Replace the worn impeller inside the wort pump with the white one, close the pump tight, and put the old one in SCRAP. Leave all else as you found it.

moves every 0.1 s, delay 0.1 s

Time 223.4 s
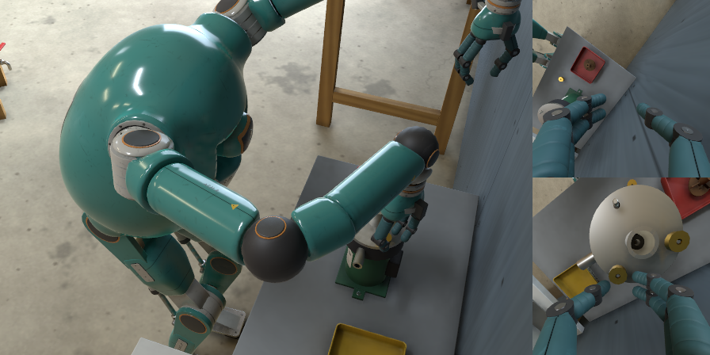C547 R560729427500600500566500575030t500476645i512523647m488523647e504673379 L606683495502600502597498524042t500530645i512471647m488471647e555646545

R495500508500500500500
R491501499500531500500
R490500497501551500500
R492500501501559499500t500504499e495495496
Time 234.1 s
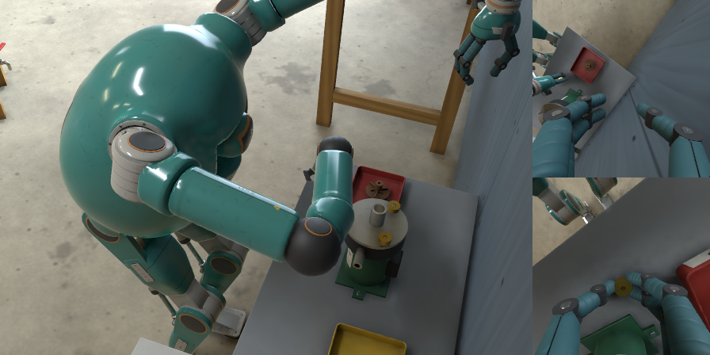C547 R533771467500600500577500564013t500485644i512514645m488516646e518696396 L606683495502600501597498524042t500530645i512471647m488471647e555646545

R500467500e500477498
R500455500t500516493m500485495e499469497
R500448501t500517492i500488495e498468498
R500446500e496468498
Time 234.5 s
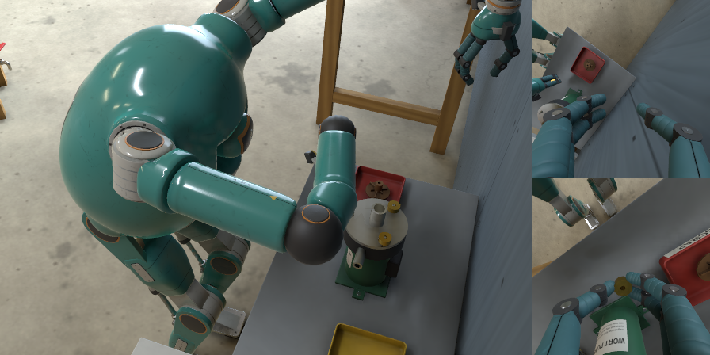C547 R534755467501600500577499564013t500484644i512514646m488515646e518687395 L606683495502600501597498524042t500530645i512471647m488471647e555646545

R500444500i500487495m500485494e495467499
R500445500e494469499
R501446497500500501500e493472499
R503448491500498501500e490474495
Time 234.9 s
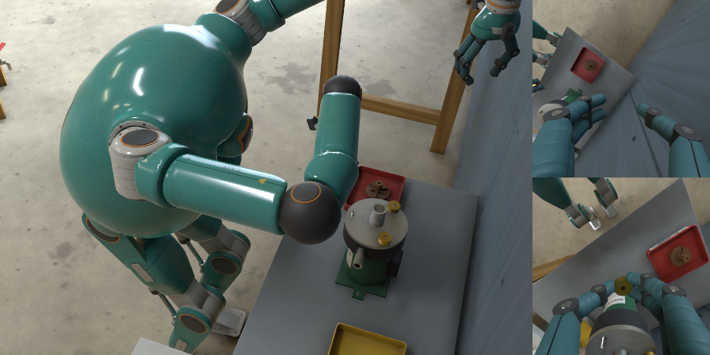C547 R533731467501600500576500564013t500485644i512514646m488515646e515673395 L606683495502600501597498524042t500530645i512471647m488471647e555646545

R507458477500486501500e486485485
R512470463500473500500e482494477
R515487455500467500500
R515501455499467500500
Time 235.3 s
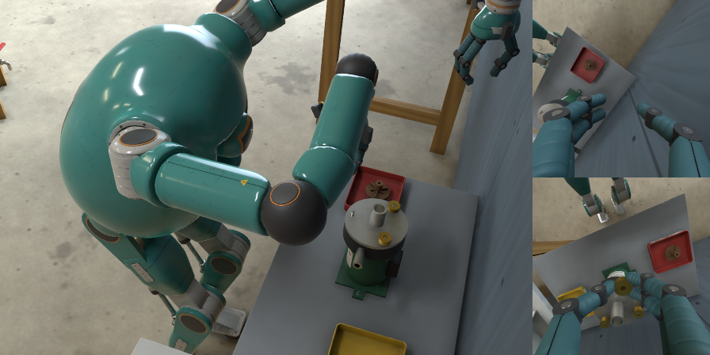C547 R537715455500600501557499582013t500485644i512514646m488515646e509666388 L606683495502600501597498524042t500530645i512471647m488471647e555646545

R510515468499478500500
R505523486
R502521497
R500515500
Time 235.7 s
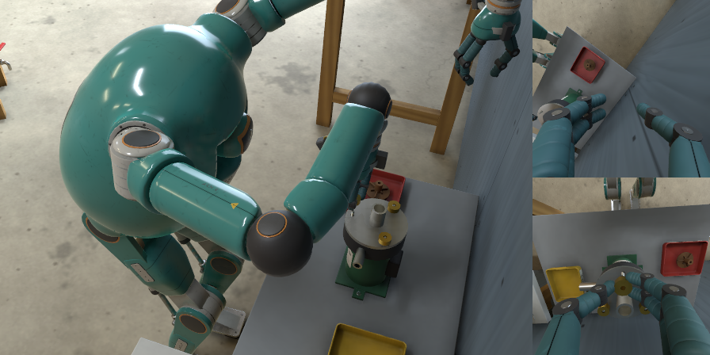C547 R541722444500600500534500594013t500485644i512514646m488515646e504672380 L606683495502600501597498524042t500530645i512471647m488471647e555646545

hold
R500502500
R500500500
hold
hold
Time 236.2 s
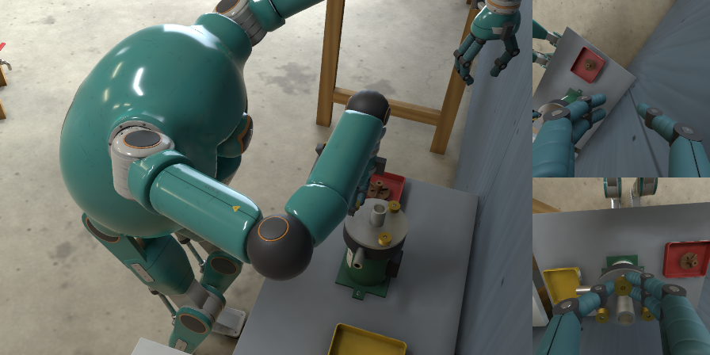C547 R541724444500600500534500594013t500485644i512514646m488515646e504674379 L606683495502600501597498524042t500530645i512471647m488471647e555646545

R500502500
R501505500
R501506500
R500505500
R500505500
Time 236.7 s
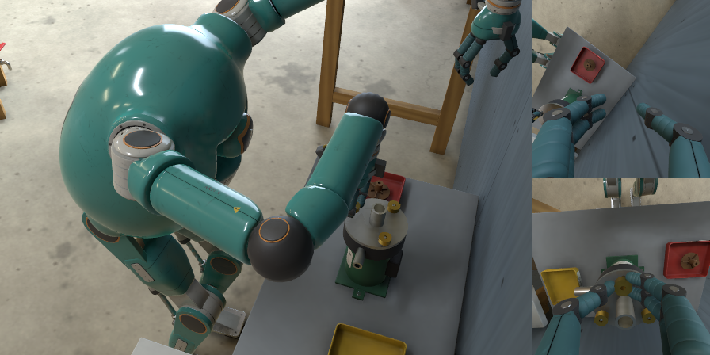C547 R542726444500600500534500594013t500485644i512514646m488515646e505675379 L606683495502600501597498524042t500530645i512471647m488471647e555646545

R500506500
R500506500
R500505500500503500500
R499503500500519500500e500497501
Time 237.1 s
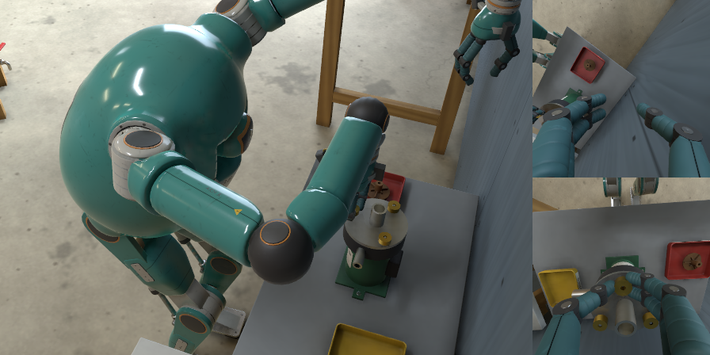C547 R541729444500600500534500594013t500485644i512514646m488515646e505676379 L606683495502600501597498524042t500530645i512471647m488471647e555646545

R499501500500536500500
R499500500500544500500
R499501500500544500500
R499501500500527500500e499495500
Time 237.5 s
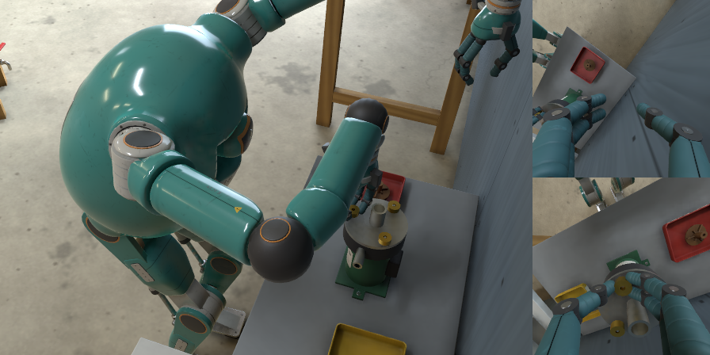C547 R541729444500600500572500570013t500485644i512514645m488515646e505675379 L606683495502600501597498524042t500530645i512471647m488471647e555646545

hold
hold
R499500500500500500500
hold
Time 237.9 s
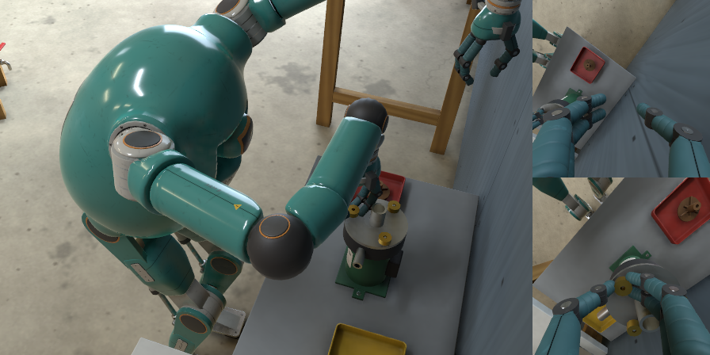C547 R541729444501600500586500550013t500485644i512514645m488515646e504674379 L606683495502600501597498524042t500530645i512471647m488471647e555646545

hold
R499501499500500501500t500513495i500490496m500488496
Rt500504499i500496499m500496499
Rt500499500i500501500m500501500
Rt500498500i500502500m500502500
Rt500497500i500503500m500503500
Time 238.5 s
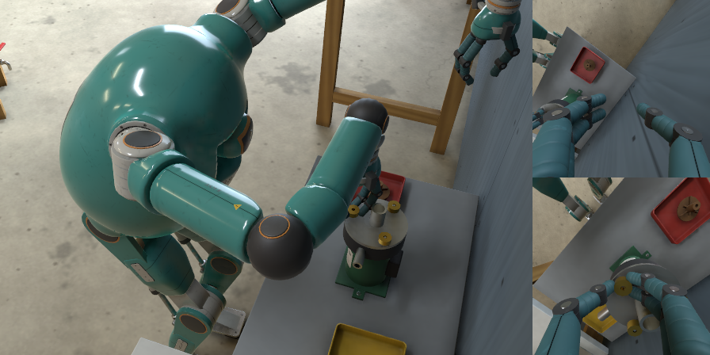C547 R541729444500600500587500550015t500484645i512515646m488517646e504674379 L606683495502600501597498524042t500530645i512471647m488471647e555646545

R499500500500496500500t500496500i500504500m500503500
R496498502500479500500t500495500i500506500m500505500
R494496503500460500500t500495501i500507501m500505500
R501496499500452500500i500504501m500504500
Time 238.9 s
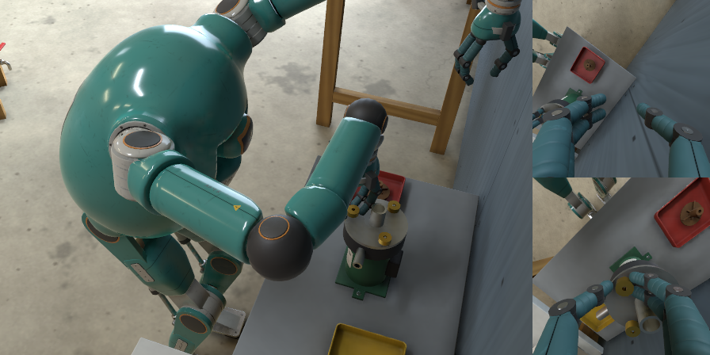C547 R540729444500600500579500561024t500479645i512520646m488522647e504674379 L606683495502600501597498524042t500530645i512471647m488471647e555647545

R512498495500450500500e502505501
R516500502499450500500t500499500m500499500e508504508
R514501511499453500500t500499500e513503514
R504501513500472500500
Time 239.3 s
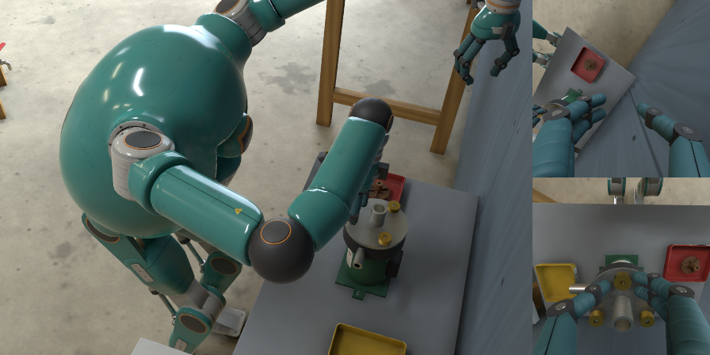C547 R544728444500600500518500598031t500476646i512524647m488525647e506676380 L606682495502600501597498524042t500530645i512471647m488471647e555646545

R494500510500494500500
R493499503500523500500
R494500498500546500500
R495500500501557500500t500506499
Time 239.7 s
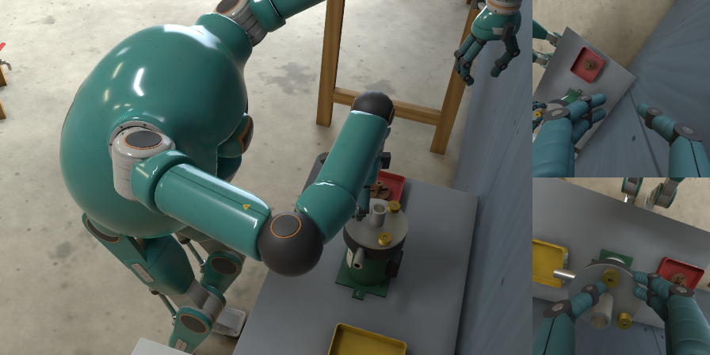C547 R544728448500600500507500600036t500470646i512524647m488524647e508677383 L606683495502600502597498524042t500530645i512471647m488471647e555646545

R498500504501561500500t500507499e499492501
R504500506501560500500t500508498e502490505
R508500506501556499500t500509498
R505500509500536499500
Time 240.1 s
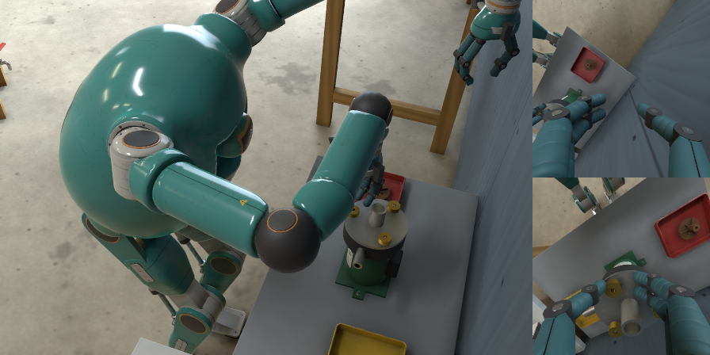C547 R543728448499600500580501559036t500471646i512524647m488524647e507674383 L606682495502600501597498524042t500530645i512471647m488471647e555646545

R498499509500509499500t500510498
R488499499500479500500t500509498
R482500487500455500500t500502499
R492500481500444500500t500497501e487506484
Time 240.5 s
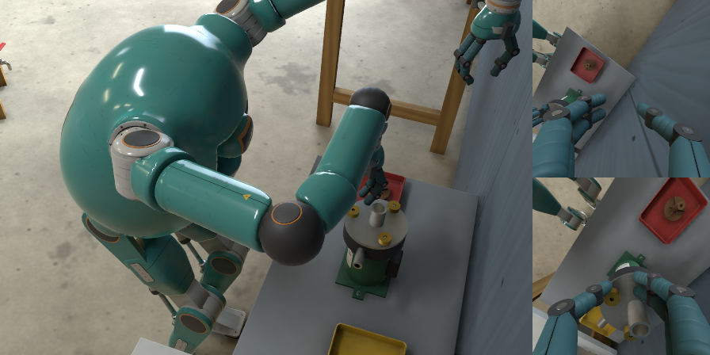C547 R542728450500600500589500546027t500480645i512524647m488524647e508673384 L606683495502600501597498524042t500530645i512471647m488471647e555646545

R507500483500443501500t500495501e493505491
R516500495499442501500t500496501
R516501509499445501500
R507500514500464500500
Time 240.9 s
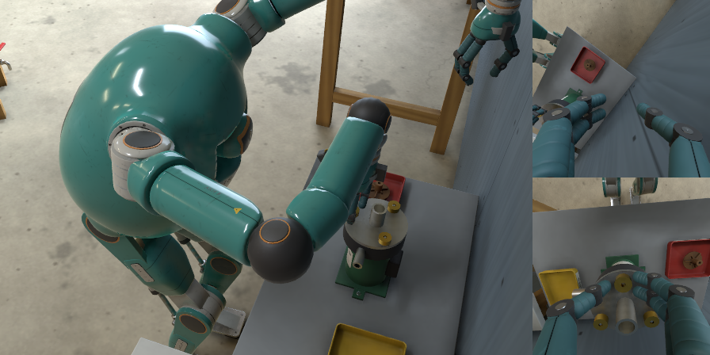C547 R543728444500600500525500597030t500477645i512524647m488524647e505676380 L606683495502600502597498524042t500530645i512471647m488471647e555647545

R495500511500488500500
R492500503500520500500
R494501499500545500500e496493497
R495501500501557500500t500506499e496491498
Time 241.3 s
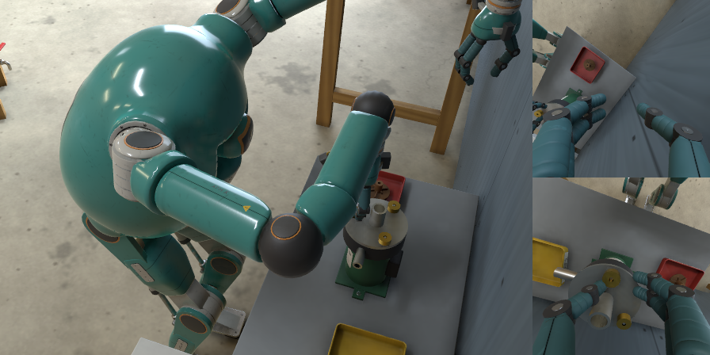C547 R544728447500600500506500600036t500470646i512524647m488524647e508677383 L606683495502600502597498524042t500530645i512471647m488471647e555646545

R498500504501560499500t500507499e499492501
R504501506501561499500t500508498e502493504
R508500506501557500500t500508498
R505500509501538500500t500509498
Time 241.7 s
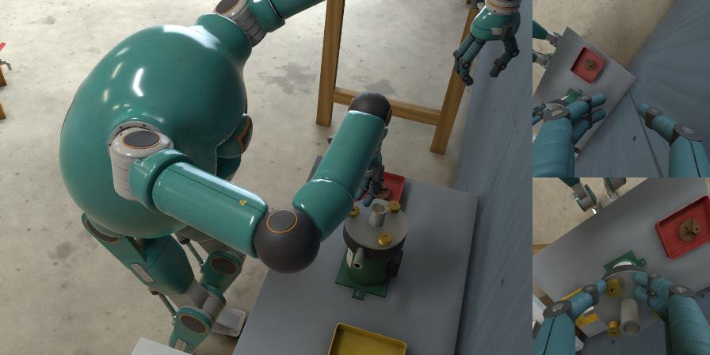C547 R543728448500600500579500561036t500471646i512524647m488524647e507674383 L606683495502600502597498524042t500530645i512471647m488471647e555647545

R498500510500513499500t500510498
R489500500500482499500t500509498
R482500488500456500500t500503499
R491500481500445501500t500497501
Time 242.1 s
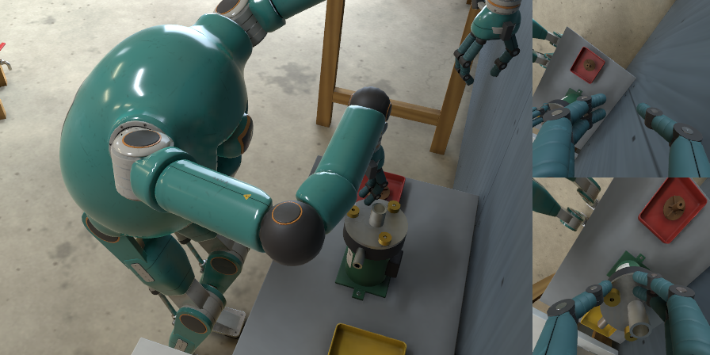C547 R542728450500600500590500544027t500480645i512524647m488524647e508673384 L606683495502600501597498524042t500530645i512471647m488471647e555646545

R506500482500443501500t500495501e492505490
R515500494500443501500
R517500508499443500500
R508501514499461500500
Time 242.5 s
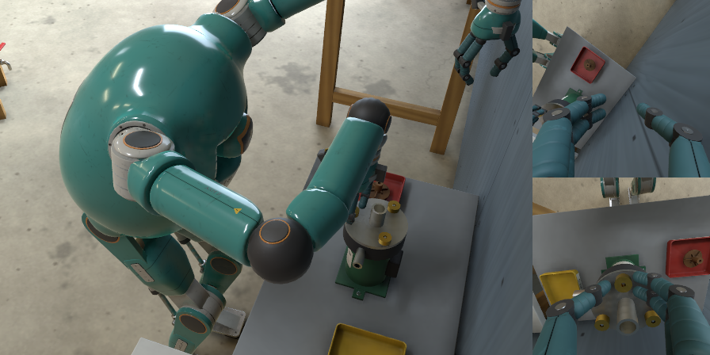C547 R543728444500600501527500596030t500477645i512524647m488524647e505676380 L606682495502600501597498524042t500530645i512471647m488471647e555646545

R496500511500485500500
R493500504500517499500
R494500499500543500500e496495496
R495500500501556500500t500505499e496492497
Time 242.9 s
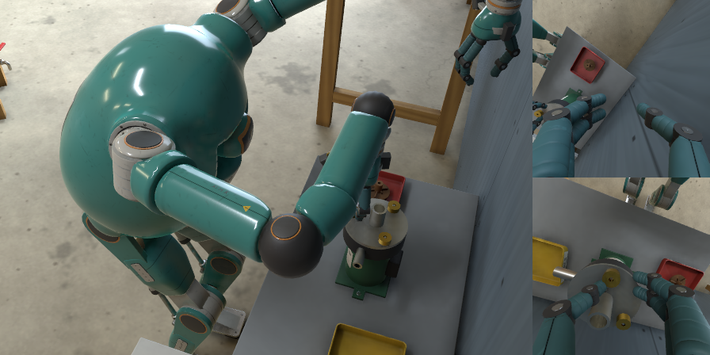C547 R544728448501600500504500600036t500471646i512524647m488524647e508677383 L606683495502600502597498524042t500530645i512471647m488471647e555646545

R497500504501560500500t500507499e498493499
R502500506501560500500e502494504
R508500506501559500500t500508499e504493507
R506500508500540499500t500509498
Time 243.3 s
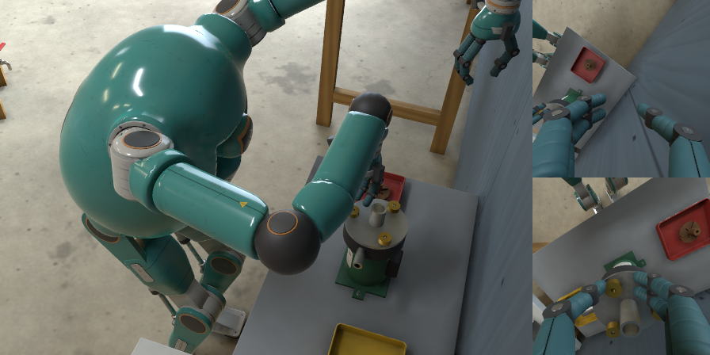C547 R543729448500600500578500563036t500471646i512524647m488524647e507674383 L606682495502600501597498524042t500530645i512471647m488471647e555646545

R499500510500516499500t500510498
R490500501500485499500t500509498
R482500489500458500500t500504499
R489500482500446501500t500497501
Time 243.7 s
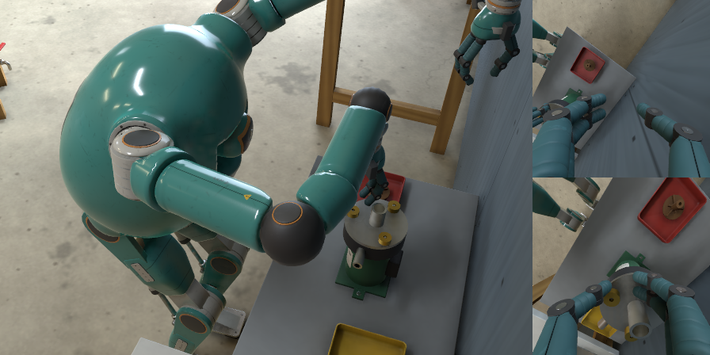C547 R543729450500600500590500543027t500479645i512524647m488524647e508673384 L606683495502600501597498524042t500530645i512471647m488471647e555646545

R504500482500444501500e492505490
R515500492500443501500t500496501
R517500507500442500500
R509500514499458500500
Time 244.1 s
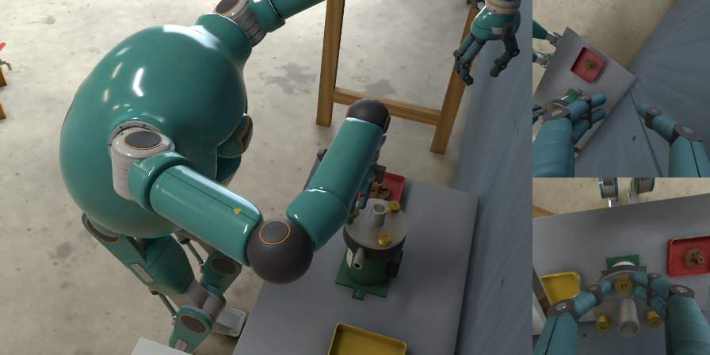C547 R543729444500600500530500596030t500477646i512524647m488524647e505676380 L606683495502600501597498524042t500530645i512471647m488471647e555646545

R498500511t500499500
R493500505500514500500
R494500499501541500500e496494497
R495500499501556500500t500505499e495492496
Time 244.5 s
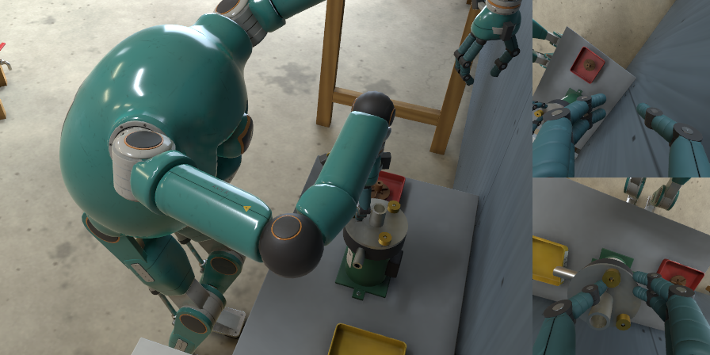C547 R544729448500600500502500600036t500471646i512524647m488524647e508678383 L606683495502600502597498524042t500530645i512471647m488471647e555646545

R497500503501560499500t500507499e498492500
R502500506501560499500t500508498
R508500506501560500500
R506500508501543500500t500509498
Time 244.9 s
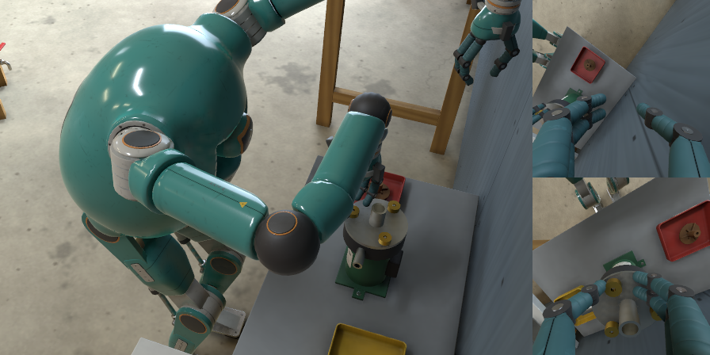C547 R543729448500600500576500565036t500471646i512524647m488524647e507675383 L606682495502600502597498524042t500530645i512471647m488471647e555646545

R500500510500518499500t500511497
R490500503500488500500e498498498
R482500491500461500500t500506498e489500487
R484500488500463500500t500498501
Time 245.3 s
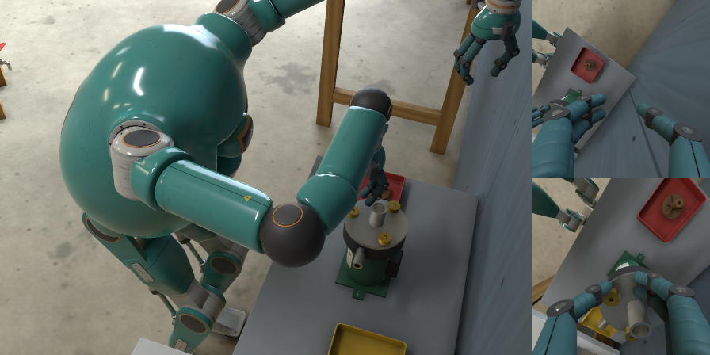C547 R543729450500600500591500541027t500480644i512524647m488524647e508674384 L606683495502600501597498524042t500530645i512471647m488471647e555646545

R493500494500483500500t500495502
hold
hold
R506500492500477500500
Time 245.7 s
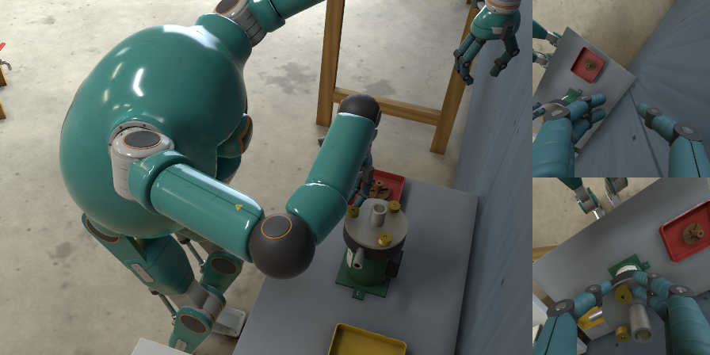C547 R539729447500600500572500569030t500477645i512524647m488524647e505674380 L606683495502600501597498524042t500530645i512471647m488471647e555646545

R512500485500453500500t500499500
R516500494499444501500
R516500509499444500500e513503514
R507500514500463500500e510502511
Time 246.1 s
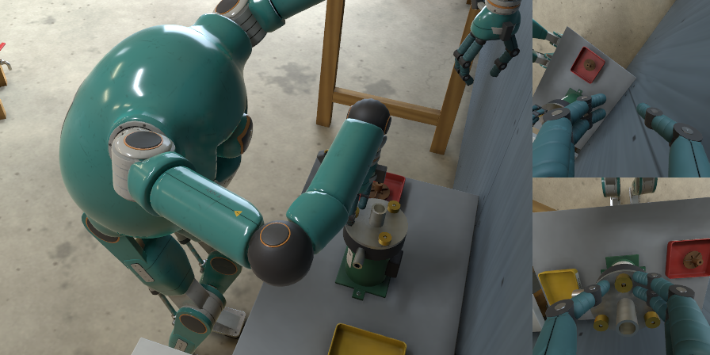C547 R543729444500600500525500597031t500476646i512524647m488524647e506677380 L606683495502600502597498524042t500530645i512471647m488471647e555646545

R496500510500489500500e504500505
R493500503500520500500e499498499
R494500499500545500500t500504499e497493498
R495500500500557500500t500506499
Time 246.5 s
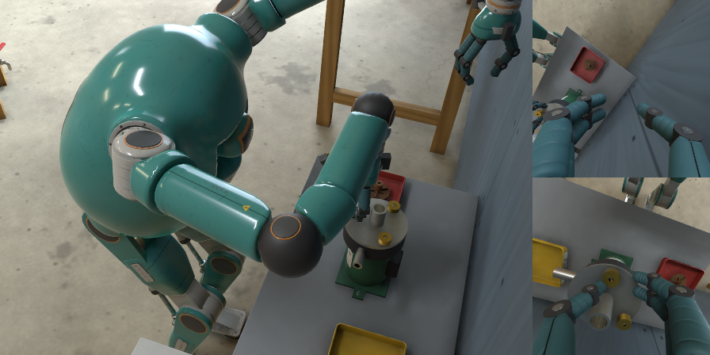C547 R544729447500600500506500600036t500471646i512524647m488524647e508677383 L606683495502600502597498524042t500530645i512471647m488471647e555646545

R497500504501559499500t500507499
R503500506501560499500t500508499
R508500506501558500500t500509498e504492507
R505500509501538500500t500510498
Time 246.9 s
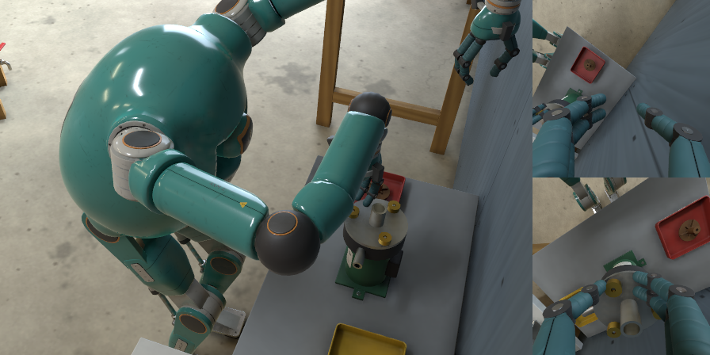C547 R543729448500600500579500562036t500471646i512524647m488524647e508675383 L606682495502600502597498524042t500530645i512471647m488471647e555646545

R498500510501513499500t500511497
R489500500500482499500
R482500488500456500500t500502499
R491500481500445501500t500496501
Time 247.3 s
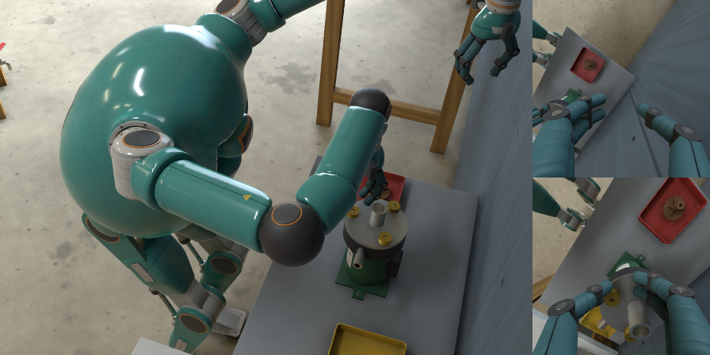C547 R542729450500600500590500544026t500480644i512524647m488524647e508673384 L606683495502600501597498524042t500530645i512471647m488471647e555646545

R506500482500444501500t500495502
R515500494499443500500e503506502
R516500508499443500500e512503513
R508500514499461500500t500499500e511502512
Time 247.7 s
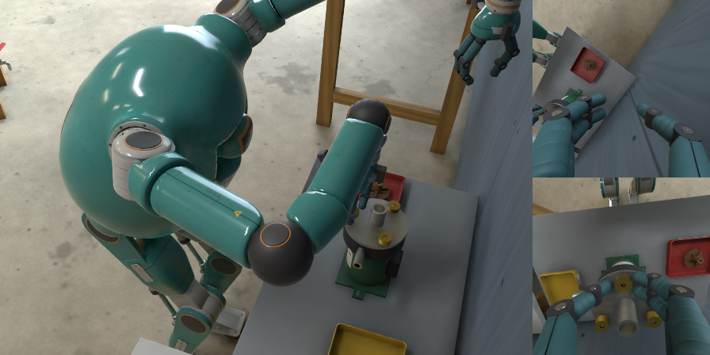C547 R543729444500600500528499596030t500476646i512524647m488524647e505677380 L606683495502600501597498524042t500530645i512471647m488471647e555646545

R497500511500486500500
R493500504500516500500
R494501499501543500500
R495500500501557500500t500505499e496492497
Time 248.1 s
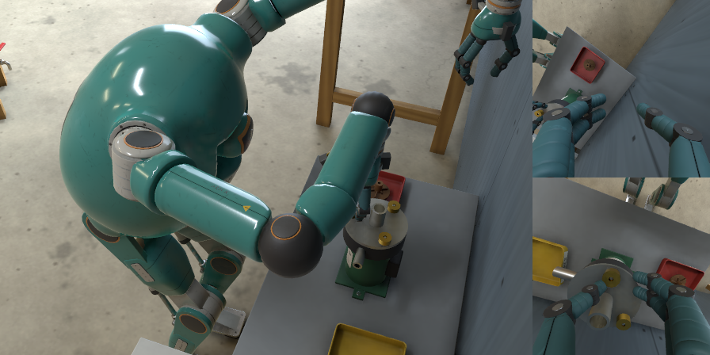C547 R544729448500600500504500600036t500471646i512524647m488524647e508677383 L606683495502600502597498524042t500530645i512471647m488471647e555646545

R497500503501560500500t500507499
R502499506501560500500t500508498
R508500506501559500500t500509498
R506500508500541499500t500509498
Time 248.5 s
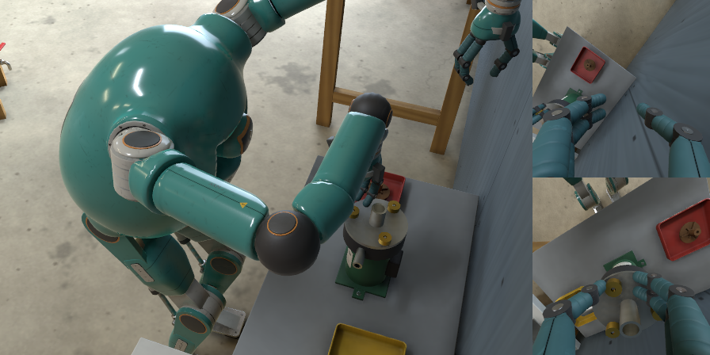C547 R543729448500600500577500564036t500471646i512524647m488524647e507675383 L606683495502600502597498524042t500530645i512471647m488471647e555646545

R499499510500516499500t500510497
R490500502500485500500t500510498e496496496
R482500489500458500500t500504499
R489500482500445500500t500497501
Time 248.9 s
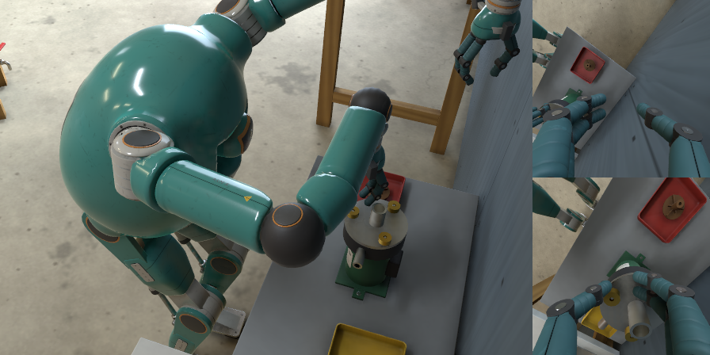C547 R543729450500600500591500542027t500480644i512524647m488524647e508674384 L606683495502600501597498524042t500530645i512471647m488471647e555646545

R504500481500444501500t500495501
R515500492499443501500
R518500507499442500500e511505511
R509500514500458500500
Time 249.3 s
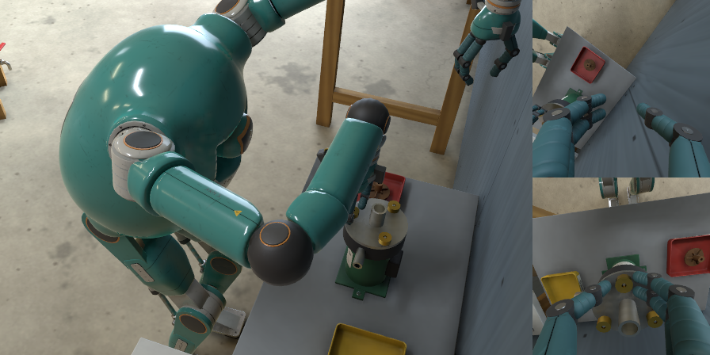C547 R543729444500600500530500595030t500477645i512524647m488524647e505677380 L606683495502600501597498524042t500530645i512471647m488471647e555646545

R497500511
R493501504500514500500
R493500499500541500500t500502500
R494500500501556500500t500505500e497494498
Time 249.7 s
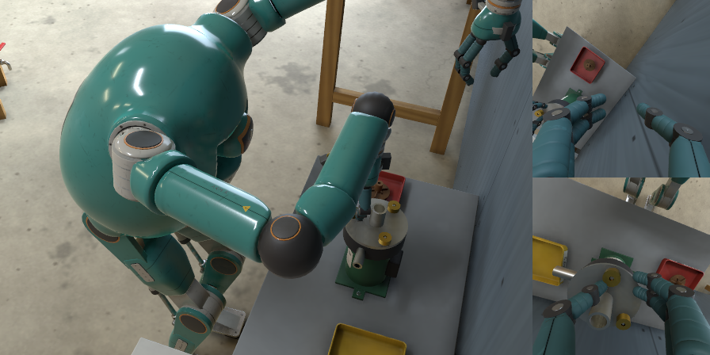C547 R544729447500600500502500600035t500471646i512524647m488524647e508677383 L606683495502600502597498524042t500530645i512471647m488471647e555646545

R497500504501560500500t500506499e499491501
R502501506501560500500t500507499e502491505
R508501506501560500500t500508498
R507500507500543499500t500509498
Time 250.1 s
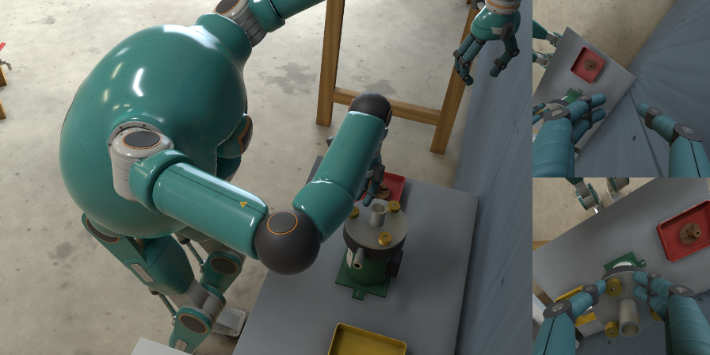C547 R543729448500600500576500565036t500471646i512524647m488524647e507674383 L606682495502600502597498524042t500530645i512471647m488471647e555646545

R500500510500518499500t500510498
R491500503500487499500t500509498
R482499491500460500500
R488500482500447501500t500498500
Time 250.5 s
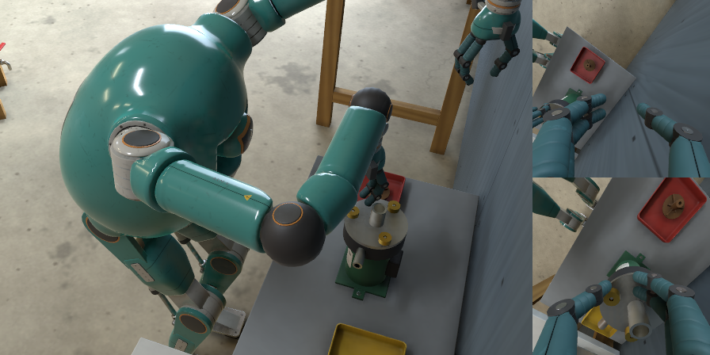C547 R543729450500600500591500542027t500479645i512524647m488524647e508674384 L606683495502600501597498524042t500530645i512471647m488471647e555646545

R503500480500444501500t500495501e490507487
R514500490500443501500e500505499
R517500506500442500500e510505510
R510501514500456500500
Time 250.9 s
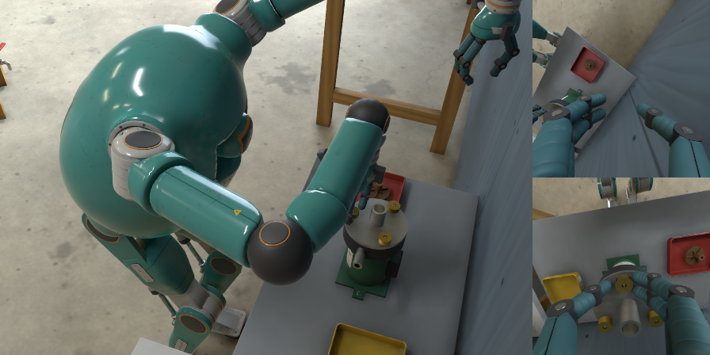C547 R542728444500600500532500595030t500477645i512524647m488524647e505677380 L606683495502600501597498524042t500530645i512471647m488471647e555646545

R499500512499480500500
R493500505500510500500
R493500500500538500500
R494500499500555500500t500505499
